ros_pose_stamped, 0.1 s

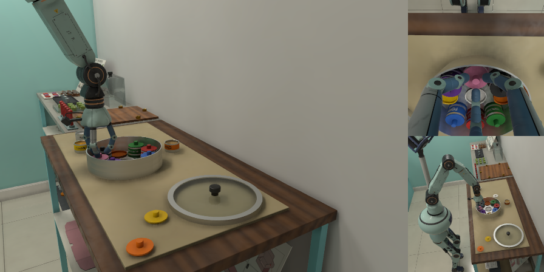R 405 40 77, 1 0 -100, 50 87 1, 29, tips 0 -23 147, 19 11 147, -19 11 147. Base. Camera 168 -977 444, 51 81 -30, 85 -53 1
pose: {position: {x: 0.4050, y: 0.0404, z: 0.0767}, orientation: {x: 0.258, y: 0.966, z: 0.002, w: 0.004}}
gripper: {position: 0.0286}
thumb: {thumb_x: 0.0000, thumb_y: -0.0225, thumb_z: 0.1467}
index: {index_x: 0.0193, index_y: 0.0109, index_z: 0.1466}
middle: {middle_x: -0.0194, middle_y: 0.0109, middle_z: 0.1467}
base: {forward: 0.0000, left: 0.0000, turn_left: 0.000}

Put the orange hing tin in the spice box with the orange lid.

pose: {position: {x: 0.4032, y: 0.0304, z: 0.1027}, orientation: {x: 0.258, y: 0.966, z: 0.002, w: 0.004}}
gripper: {position: 0.0316}
thumb: {thumb_x: 0.0000, thumb_y: -0.0237, thumb_z: 0.1467}
index: {index_x: 0.0205, index_y: 0.0121, index_z: 0.1462}
middle: {middle_x: -0.0210, middle_y: 0.0118, middle_z: 0.1468}
base: {forward: 0.0000, left: 0.0001, turn_left: 0.000}
